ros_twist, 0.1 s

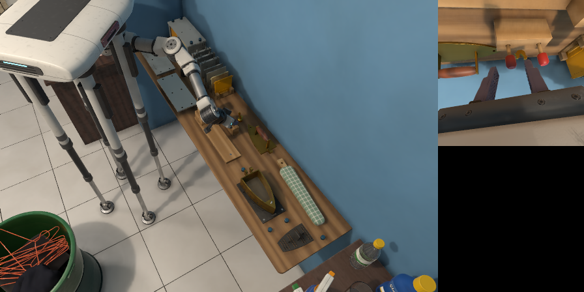R 85 -659 111, 60 -30 -74, 46 89 1, 45. Base. Camera -892 -850 1272, 57 15 -81, 25 -97 0

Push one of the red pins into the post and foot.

twist: {linear: {x: 0.050, y: -0.023, z: -0.053}, angular: {x: -0.02, y: 0.03, z: -0.03}}
gripper: {position: 0.041}
cmd_vel: {linear: {x: 0.000, y: 0.000}, angular: {z: 0.00}}
